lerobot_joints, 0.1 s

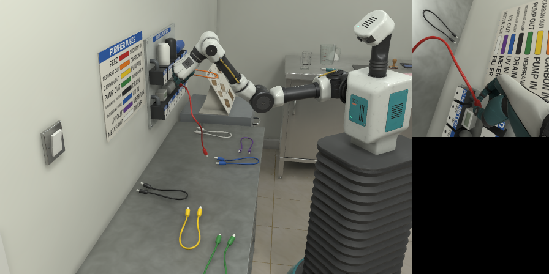R joints 80 18 66 -7 -101 -54, 615 -480 1179, 1 -65 -76, 93 29 -24, 2, tips 15 35 123, 16 59 124, 7 45 63, -10 43 56, -22 42 51. Torso joints 296. Base. Camera 1263 1061 1668, -41 -82 -40, -90 45 0
{"j1.pos": 79.8, "j2.pos": 17.9, "j3.pos": 65.6, "j4.pos": -6.6, "j5.pos": -101.4, "j6.pos": -54.2, "grip.pos": 2, "thumb_x.pos": 15.4, "thumb_y.pos": 34.8, "thumb_z.pos": 122.7, "index_x.pos": 16.0, "index_y.pos": 58.6, "index_z.pos": 123.9, "middle_x.pos": 6.9, "middle_y.pos": 45.0, "middle_z.pos": 62.7, "ring_x.pos": -10.1, "ring_y.pos": 43.0, "ring_z.pos": 55.9, "little_x.pos": -22.0, "little_y.pos": 41.8, "little_z.pos": 51.1, "t1.pos": 295.6, "forward.pos": 0.0, "left.pos": 0.0, "turn_left.pos": 0.0}

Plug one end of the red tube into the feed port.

{"j1.pos": 79.9, "j2.pos": 17.8, "j3.pos": 65.2, "j4.pos": -6.8, "j5.pos": -101.3, "j6.pos": -54.2, "grip.pos": 0, "thumb_x.pos": 19.9, "thumb_y.pos": 67.2, "thumb_z.pos": 106.5, "index_x.pos": 22.9, "index_y.pos": 26.2, "index_z.pos": 105.4, "middle_x.pos": 6.9, "middle_y.pos": 45.0, "middle_z.pos": 62.6, "ring_x.pos": -10.2, "ring_y.pos": 43.3, "ring_z.pos": 55.6, "little_x.pos": -21.4, "little_y.pos": 41.4, "little_z.pos": 51.2, "t1.pos": 295.6, "forward.pos": -6.8, "left.pos": -2.6, "turn_left.pos": -0.5}
